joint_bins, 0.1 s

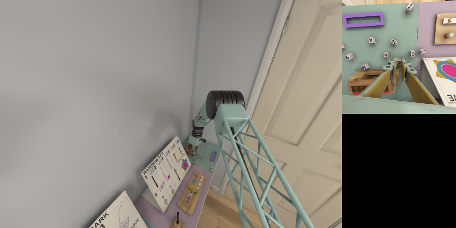R joints -32 63 74 0 43 132, 838 504 33, 0 0 -100, -99 17 0, 14. Torso joints 163. Base. Camera 57 260 863, 75 49 -45, 54 -84 0

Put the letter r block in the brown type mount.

128 128 128 128 128 128 1 128 128 128 128
